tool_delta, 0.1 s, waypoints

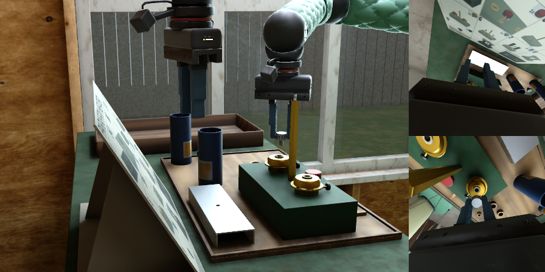R 161 239 971, 0 100 0, -96 0 27, 23. L -20 137 721, 0 100 1, -44 0 90, 29. Camera 388, 0 24 97, 100 1 0

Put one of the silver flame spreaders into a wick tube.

R509502510499500499494 L499500500501500501500
